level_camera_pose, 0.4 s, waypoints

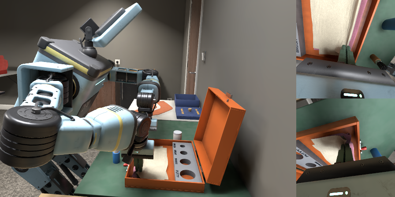R -26 436 640, 3 96 27, -100 1 9, 2. L -9 437 821, -1 99 -13, -100 0 8, 2. Base. Camera 476, 0 25 97, 100 -2 0
R493609410503596527400501509002 L498609455499599487400500508002 B500500500

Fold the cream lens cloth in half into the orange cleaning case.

R491611410503596528400500509003 L495611455499599487400500508000 B499500500
